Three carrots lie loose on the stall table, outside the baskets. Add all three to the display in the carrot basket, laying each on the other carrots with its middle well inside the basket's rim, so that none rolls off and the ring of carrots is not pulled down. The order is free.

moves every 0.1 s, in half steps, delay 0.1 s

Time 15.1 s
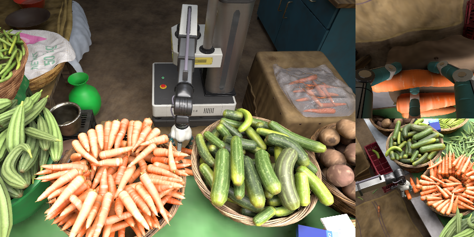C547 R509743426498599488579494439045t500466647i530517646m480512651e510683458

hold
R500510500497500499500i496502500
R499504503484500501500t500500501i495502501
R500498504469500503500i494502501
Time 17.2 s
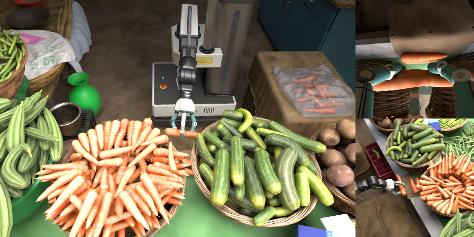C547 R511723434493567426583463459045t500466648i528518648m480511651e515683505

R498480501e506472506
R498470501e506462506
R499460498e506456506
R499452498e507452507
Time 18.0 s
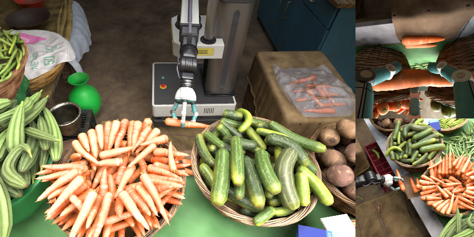C547 R511705434493565425583462460045t500466648i528518648m480511651e515666506

R497452499e507454507
R497452499e506454506
R497452499e509454506
R499454498e508454505
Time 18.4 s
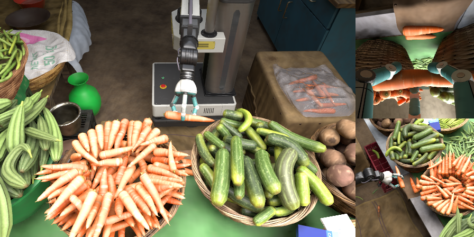C547 R511695434493565424583462460045t500466648i528518648m480511651e515656506

R499454498e508454505
R499454498e508454505
R499454498e508454505
R499456498e508454505
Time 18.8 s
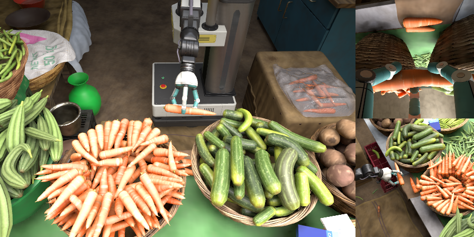C547 R511685434493565425583462460045t500466648i528518648m480511651e515646506

R499454498e509454506
R499452498e509454506
R497452499e509454506
R497456499e508454505
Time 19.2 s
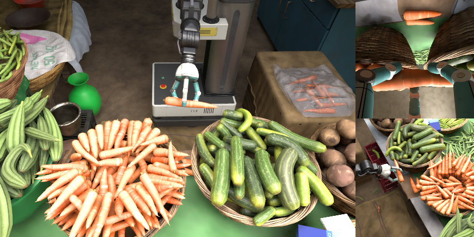C547 R511675434493565425583462460045t500466648i528518648m480511651e515636506

R497456499e508454505
R499454498e509454506
R499454498e509454506
R499460498e508454502
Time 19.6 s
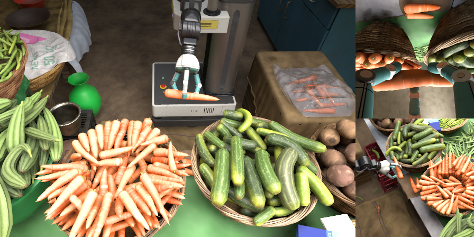C547 R511665434493565425583462460045t500466648i528518648m480511651e515626506

R499470498e509456499
R499482498e509470499
R497496499e509486503
hold
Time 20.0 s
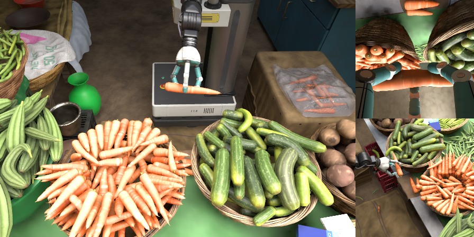C547 R511659435493567426583463459045t500466648i528518648m480511651e515619505

hold
R498508497
hold
hold
R472510487502510499500
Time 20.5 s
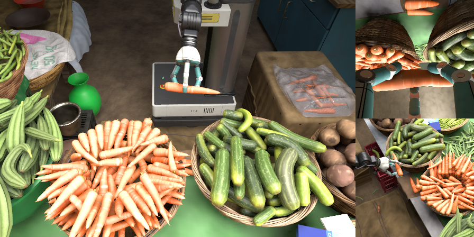C547 R511659434493567426583463459045t500466648i528518648m480511651e515619505

R447512473503522498500
R423516455505530497500
R414516444504534495500
R408518436506538494500
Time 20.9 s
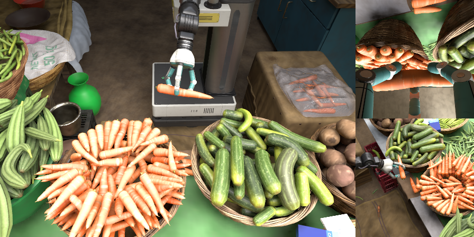C547 R500660428483569429575463446045t500466648i528518648m480511651e509619495

R409520430507540493500
R412522426508540495500
R413524425507540493500
R416524426507540493500
